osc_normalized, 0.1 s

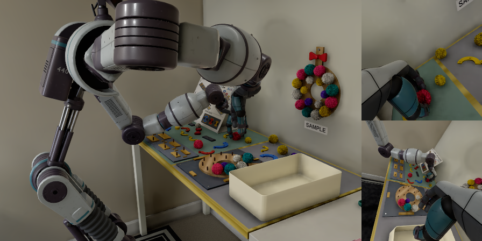R 440 -381 261, 0 0 -100, 50 86 0, 49, tips 21 23 153, 33 93 154, 9 93 154. L 761 87 33, 0 1 -100, -100 0 0, 38, tips 21 -28 153, 34 -87 155, 9 -86 154. Base. Camera -213 -1273 620, 42 86 -29, 89 -45 -5

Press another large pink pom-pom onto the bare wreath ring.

[0.000, 0.000, 0.000, 0.000, 0.000, 0.000, 0.17, 0.000, 0.000, 0.000, 0.000, 0.000, 0.000, 0.000, 0.000, 0.000, -0.005, -0.004, -0.005, 0.000, 0.000, 0.000, 0.50, 0.000, -0.008, 0.000, 0.000, 0.010, 0.000, 0.000, 0.011, 0.000, 0.000, 0.000, 0.000]
